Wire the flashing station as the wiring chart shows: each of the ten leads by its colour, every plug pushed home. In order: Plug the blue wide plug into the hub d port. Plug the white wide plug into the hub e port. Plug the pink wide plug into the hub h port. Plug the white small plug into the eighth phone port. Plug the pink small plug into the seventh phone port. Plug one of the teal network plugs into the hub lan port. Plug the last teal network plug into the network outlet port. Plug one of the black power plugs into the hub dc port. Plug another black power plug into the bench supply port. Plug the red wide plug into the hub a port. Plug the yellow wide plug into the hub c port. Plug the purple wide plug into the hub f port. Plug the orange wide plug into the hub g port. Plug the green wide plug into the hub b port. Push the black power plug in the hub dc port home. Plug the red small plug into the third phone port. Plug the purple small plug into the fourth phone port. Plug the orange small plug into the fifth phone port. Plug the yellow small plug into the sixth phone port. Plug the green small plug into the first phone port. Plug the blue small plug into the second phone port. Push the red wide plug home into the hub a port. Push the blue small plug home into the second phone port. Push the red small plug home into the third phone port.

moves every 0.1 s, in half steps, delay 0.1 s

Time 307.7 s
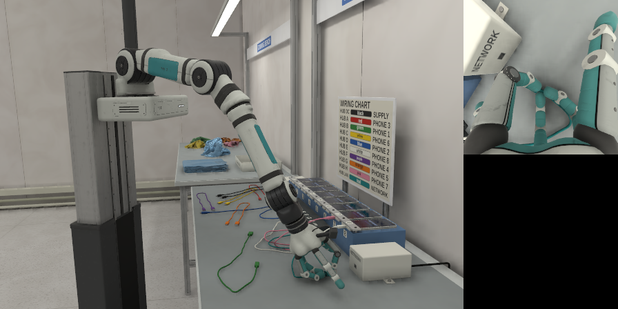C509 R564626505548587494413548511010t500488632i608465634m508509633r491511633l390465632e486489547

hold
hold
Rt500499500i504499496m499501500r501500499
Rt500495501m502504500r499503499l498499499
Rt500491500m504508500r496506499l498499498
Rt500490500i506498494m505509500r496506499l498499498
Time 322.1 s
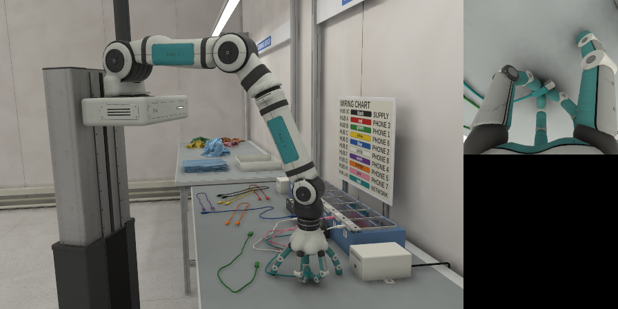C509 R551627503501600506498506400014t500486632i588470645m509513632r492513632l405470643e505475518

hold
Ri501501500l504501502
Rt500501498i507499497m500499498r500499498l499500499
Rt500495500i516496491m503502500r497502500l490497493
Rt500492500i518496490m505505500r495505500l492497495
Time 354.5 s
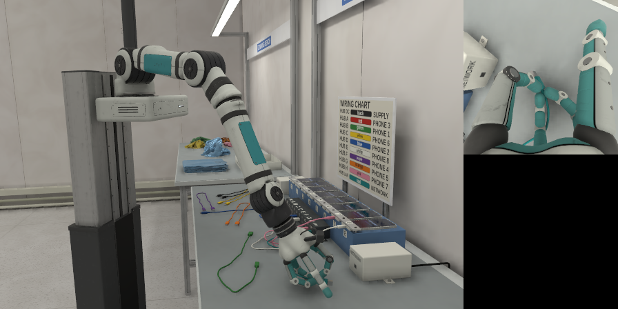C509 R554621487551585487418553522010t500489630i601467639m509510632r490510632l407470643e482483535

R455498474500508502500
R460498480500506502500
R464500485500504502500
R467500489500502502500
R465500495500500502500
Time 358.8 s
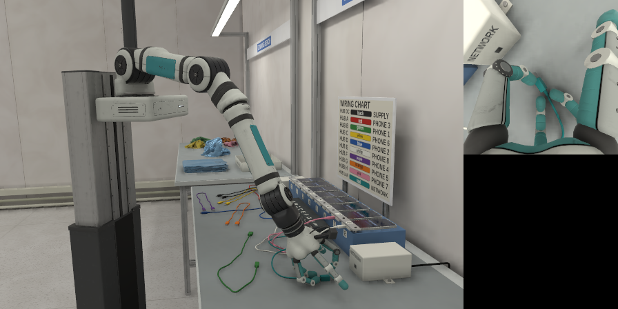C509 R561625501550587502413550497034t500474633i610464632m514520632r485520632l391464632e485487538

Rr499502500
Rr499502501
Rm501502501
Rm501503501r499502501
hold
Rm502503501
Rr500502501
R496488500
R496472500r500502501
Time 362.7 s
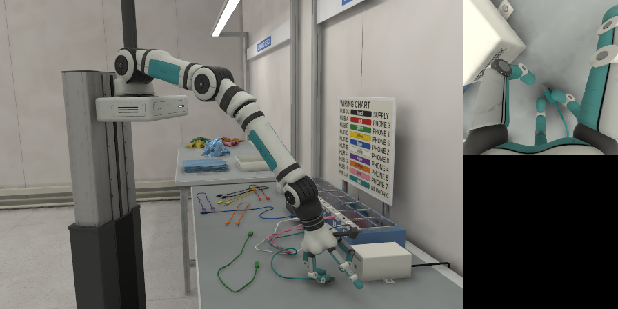C509 R568624501536593502407536496040t500473633i613463629m516522633r483524635l387464629e487493544

hold
hold
Rr501499499
hold
R498496502
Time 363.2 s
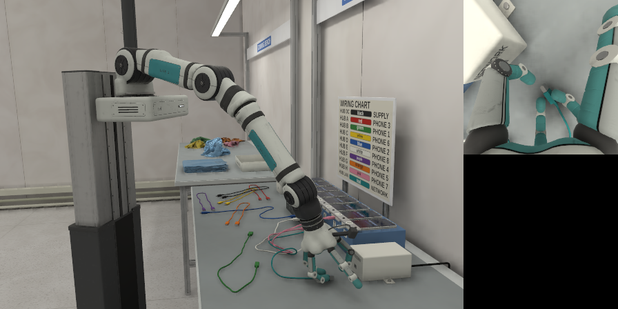C509 R568624502536593502407536496039t500473633i613463629m516522633r484522633l387464629e488493544

R499496506
R497496508
R497498510
R497498510
R497496510
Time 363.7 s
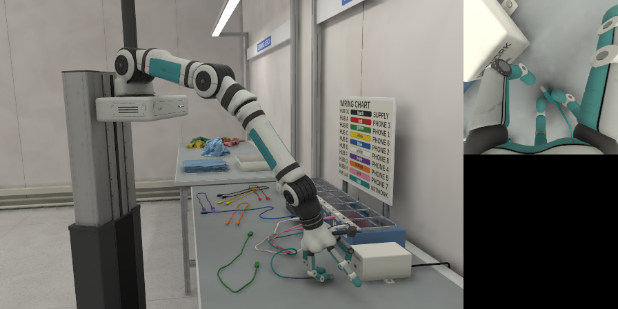C509 R568624504536593502407536496039t500473633i613463629m516522633r484522633l387464629e488491544

R497496508
R497498508
R497498508
R497496506
hold
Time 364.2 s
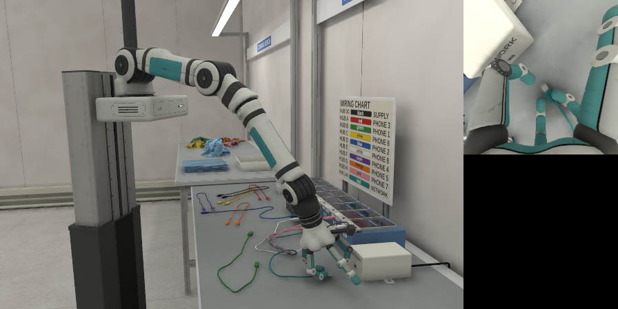C509 R568624506536593501407536496039t500473633i613463629m516522633r484522633l387464629e489490545

hold
hold
R497500506
R497500510
R497498512
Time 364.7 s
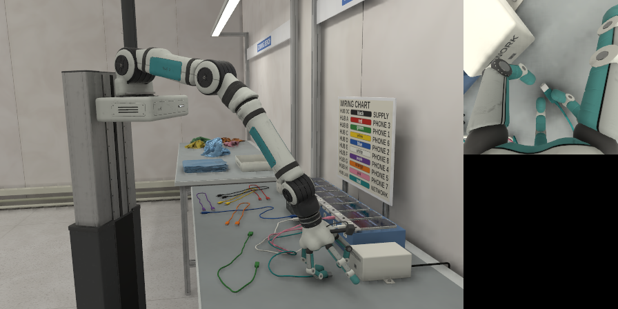C509 R567624507536593502407536496038t500473633i613463629m516521632r484522633l387464629e489489545

R497498512
R497500512
R497500510
hold
R498500504
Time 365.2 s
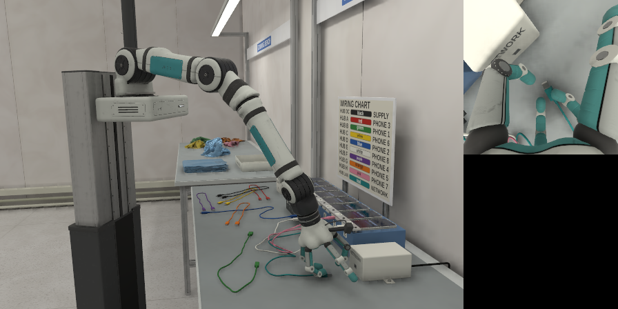C509 R567623509536593501407536496038t500473633i613463629m516521632r484522633l387464629e490487546

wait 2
R498496502t500502500m498500501r501498500
R498494502t500501499m499501500r501499499
R498490502t500503498i498501502m498499499r502497498l501500501
R496486500t500505497i495502505m497496497r503496497l504501504
R494478499t500507497i494502505m496494497r504495497l506502505
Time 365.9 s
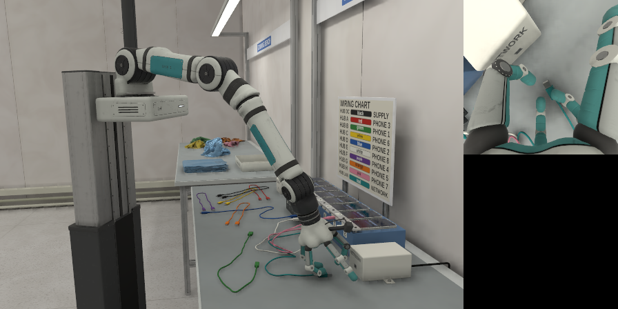C509 R567623510536593502407536496036t500474632i613463629m515521632r485521632l388464629e490486546

R488470497500500498500t500501501i501499499m499498501r501499501l499499499
R469466495500502496500i503499497m501500501r500500501l498499498
R449466493499502494500t500501500i499500500m499499500r501499500l501500500
R445472493501502494500t500499501i502500498m501501501r499501501l498499498
R453478495502502496500
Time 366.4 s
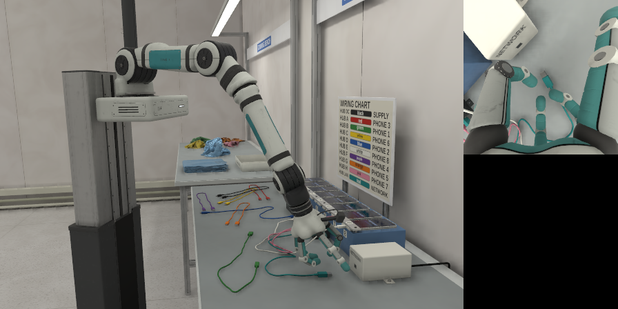C509 R559615508539592501408539497027t500479631i610464632m513518631r488517631l390464632e488471542

R472488497500500498500
hold
R496498502
hold
hold
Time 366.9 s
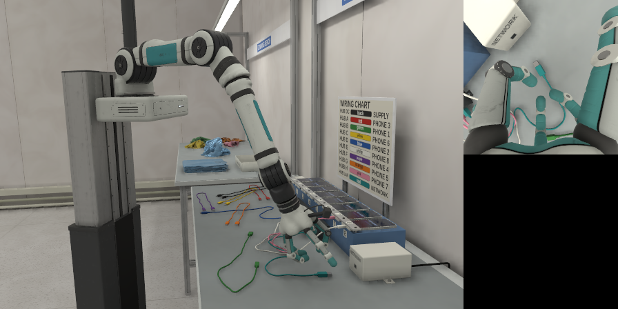C509 R555613508540591501409540497030t500477632i612464629m514519632r487519632l387463629e487468540

R508514501500502500500
R518532500500504500500
R522540502500504500500
R520538500500504498500
R512532501
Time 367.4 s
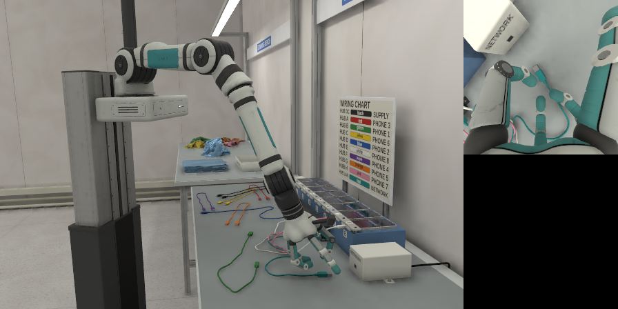C509 R558619507540592500408540499030t500477632i613464629m514519632r487519632l387463629e488476542

R504524502
R500520500
R498520500
R498512500
R498504502
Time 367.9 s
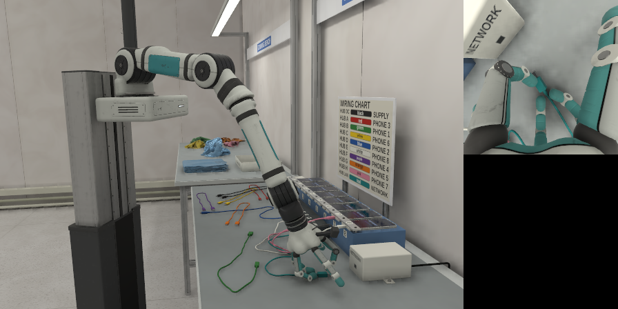C509 R560626507541591500409541500029t500477632i613464629m513518632r486518632l387463629e488485542

Rr500501501
Rm500502501
Rt500501500m499500501r501500501
Rt500505500m497497501r503497501
R500506502
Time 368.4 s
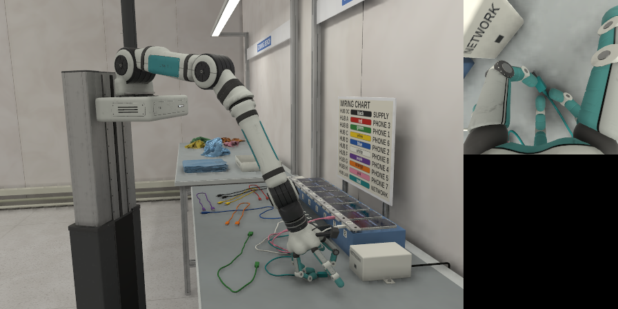C509 R560626507540592500408540500027t500478632i613464629m514517632r487517632l387463629e488485543

Rt500504500m496497500
Rt500504500m496497500r504497500
Rt500504500m496497500r504497500
R502504500t500504500m496497500r503497500
Rt500500499m498500499r501500499
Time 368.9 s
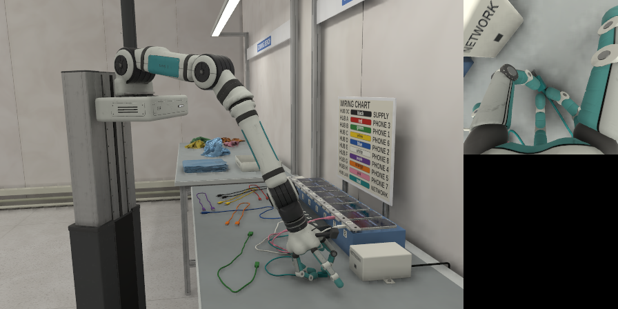C509 R560626508540592500408540500016t500485632i613464629m510512633r490513633l387463629e488485543

Rt500503498i497501503m497498498r502498498l503501503
Rt500503498i494502505m497498498r503498498l506502505
hold
Ri494502505l506502505
Ri494502505l506502505
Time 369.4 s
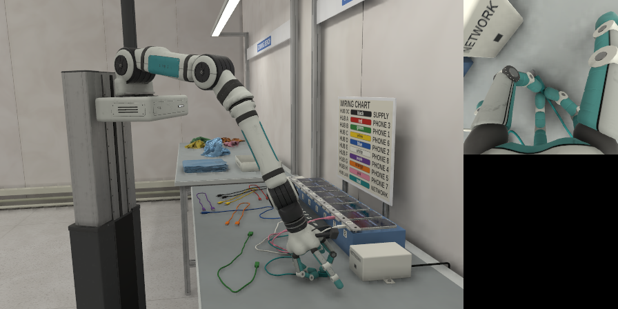C509 R560627508540592500408540500011t500488630i607466634m509511632r490511631l393465634e488485543

R502502500i494502505l506502505
R502504500i494502504l506502504
Ri494502504l505502504
Ri495501503l504502503
Ri495501503l504502502
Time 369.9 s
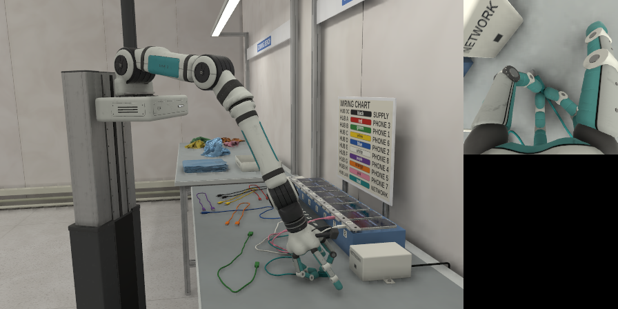C509 R560627507540592500408540500011t500489630i599468640m509511632r490511631l400467640e488486543

Ri496501502l501500500
Rl501500500
Ri497501501l503501501
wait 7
R502502500
R502496500
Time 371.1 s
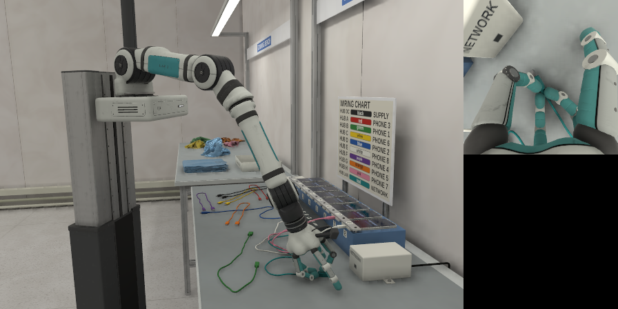C509 R560627507540592500408540500011t500489630i593470643m509511632r490511632l407470643e488486543

R504488500
R512484501499498492500
R520482504501498488500
R527484505500496484500
R535484505500494480500
